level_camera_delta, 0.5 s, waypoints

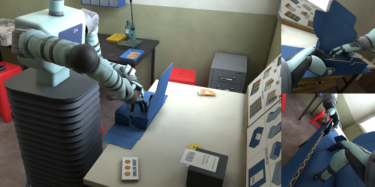R 0 669 1050, 16 99 -6, 53 -4 85, 81, tips 12 -9 102, 17 82 106, 3 90 105. L -24 644 1159, -30 37 -88, -94 1 33, 13, tips 13 -26 104, 17 -54 104, 3 -49 104. Base. Camera 1462, 1 47 88, 100 -2 0

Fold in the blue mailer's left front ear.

R499513499499500501487t505504501i504492501m500500500 L523491552501501488536t499520500i500480502m501479501 B500500500
